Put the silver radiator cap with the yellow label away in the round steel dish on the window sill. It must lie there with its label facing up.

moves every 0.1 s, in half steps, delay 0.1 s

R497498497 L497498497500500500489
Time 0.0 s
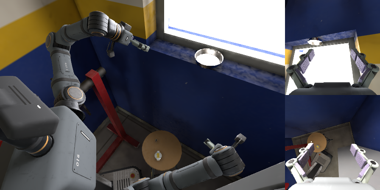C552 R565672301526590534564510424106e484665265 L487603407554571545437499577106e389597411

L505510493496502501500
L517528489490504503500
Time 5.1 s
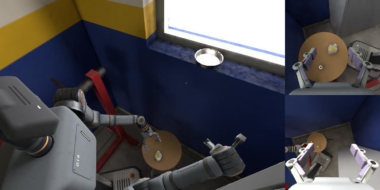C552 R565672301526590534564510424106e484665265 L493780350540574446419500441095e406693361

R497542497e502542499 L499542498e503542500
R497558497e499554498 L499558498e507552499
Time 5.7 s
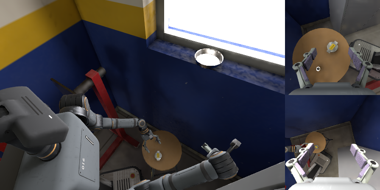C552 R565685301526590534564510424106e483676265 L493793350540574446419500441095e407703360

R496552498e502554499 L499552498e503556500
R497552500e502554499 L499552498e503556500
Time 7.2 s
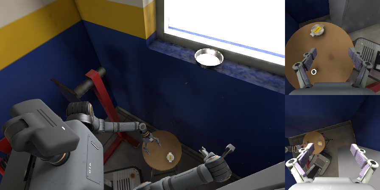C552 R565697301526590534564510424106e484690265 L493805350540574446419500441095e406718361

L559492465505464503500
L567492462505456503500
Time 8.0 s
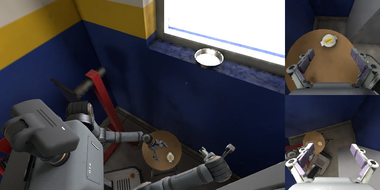C552 R565697301526590534564510424106e484690265 L511804341557577470454500411106e409720345

L530510489498450494500
L527514491498452494500
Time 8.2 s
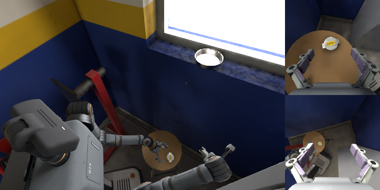C552 R565697301526590534564510424106e484690265 L514805340561576479466500406106e410720341

L527524491499464496500
L529534492499478496500
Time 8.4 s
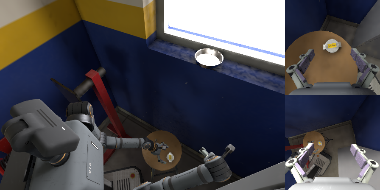C552 R565697301526590534564510424106e484690265 L516806339565575487480500402106e411720337

L528544493500490497500
L522546495
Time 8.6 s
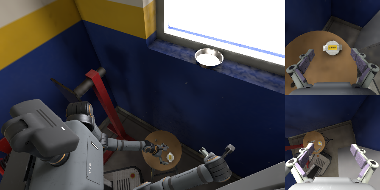C552 R565697301526590534564510424106e484690265 L518808338566575491487500401106e415719336

L516540497
L509530498
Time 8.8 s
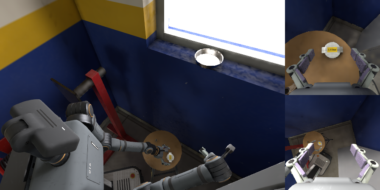C552 R565697301526590534564510424106e484690265 L521813338567574493490500401106e420719337

L503516500
hold
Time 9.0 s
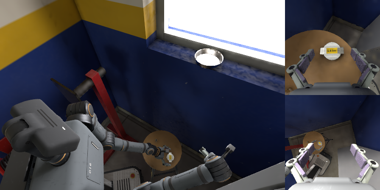C552 R565697301526590534564510424106e484690265 L523816338567574493490500400106e425719338

hold
hold
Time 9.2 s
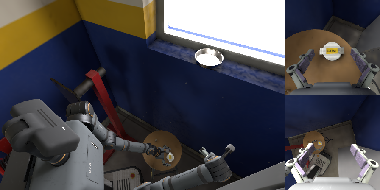C552 R565697301526590534564510424106e484690265 L523817338567574493490500401106e426718338

L499500498500500500460
L499500498500500500460
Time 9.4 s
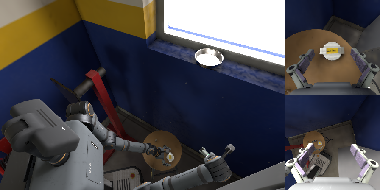C552 R565697301526590534564510424106e484690265 L523817338567574493490500401106e426718338

L499498498500500500460
L497498500500500500460
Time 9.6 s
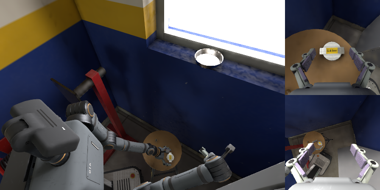C552 R565697301526590534564510424106e484690265 L523817338567574493490500401094e426718338

L498496501500500500460
L497498500500500500460
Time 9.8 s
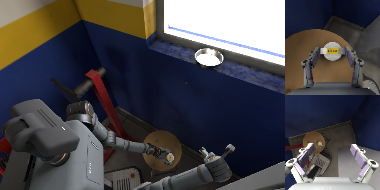C552 R565697301526590534564510424106e484690265 L523817338567574493490500401074e426718338

L498498501500500500490
L499498498500500500490
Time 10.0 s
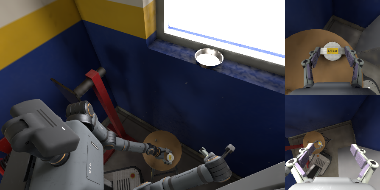C552 R565697301526590534564510424106e484690265 L523817338567574493490500401074e426718338

L500496500500500500490
L504484505
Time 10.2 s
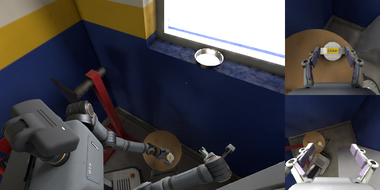C552 R565697301526590534564510424106e484690265 L523817338567574493490500401074e426718338

L507466512500498500500
L513440523
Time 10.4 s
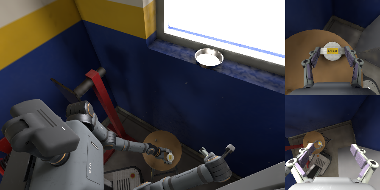C552 R565697301526590534564510424106e484690265 L523816338567574493490500401074e426718338

L519418531
L526396538
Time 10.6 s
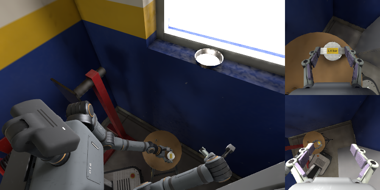C552 R565697301526590534564511424106e484690265 L524811340567574494491500400074e423719338

L529382543
L532372546
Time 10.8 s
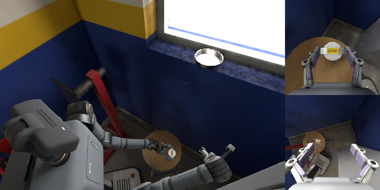C552 R565697301526590534564511424106e484690265 L526803343567574494491500400074e419719338

L532370546
L534368545502498499500
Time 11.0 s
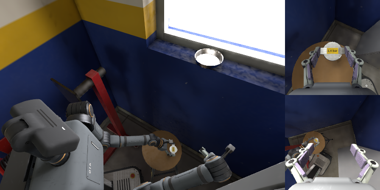C552 R565697301526590534564511424106e484690265 L528795346567574494491500400074e417720339

L532368543
L531366542500496497500
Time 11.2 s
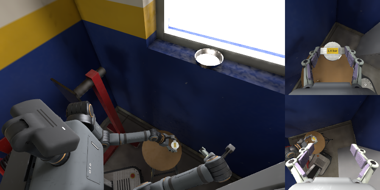C552 R565697301526590534564511424106e484690265 L532782351567574494491500400074e416720341

L531366542
L531366542499496498500
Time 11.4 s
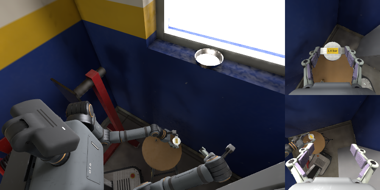C552 R565697301526590534564511424106e484690265 L534771355567574495493501400074e416720343

L531366542
L530364540500496500500
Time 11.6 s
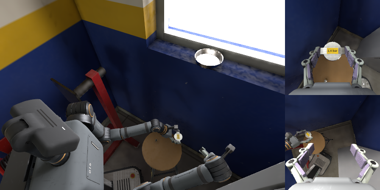C552 R565697301526590534564510424106e484690265 L537760358567574496494500400074e418720346

L529364539502496499500
L527364537500494497500
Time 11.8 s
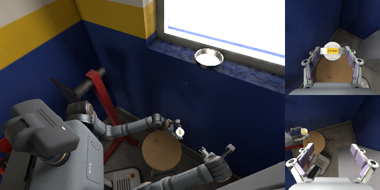C552 R565697301526590534564510424106e484690265 L540749362567574497495500400074e421719349

L526364536500494497500
L526364536499494498500
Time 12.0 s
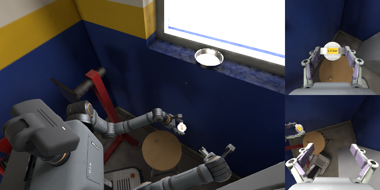C552 R565697301526590534564510424106e484690265 L542738365568574498496500400074e425718353

L524362537500494500500
L523362535500492500500
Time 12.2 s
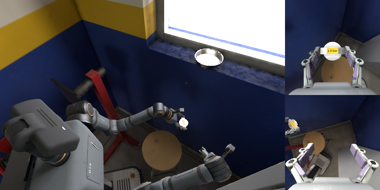C552 R565697301526590534564510424106e484690265 L544726368568573499498500400074e430717357

L522362534502492499500
L521362532500492497500
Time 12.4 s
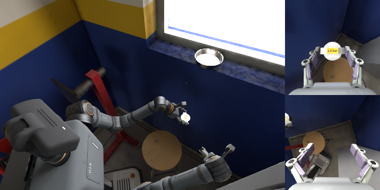C552 R565697301526590534564510424106e484690265 L546715371568573500500500400074e436714361

L522362531500492497500
L521362532502490499500
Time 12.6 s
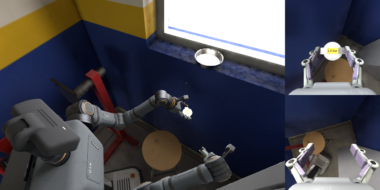C552 R565697301526590534564510424106e484690265 L548704374568573502502500400074e442711365

L519362531500490500500
L519362531500488500500
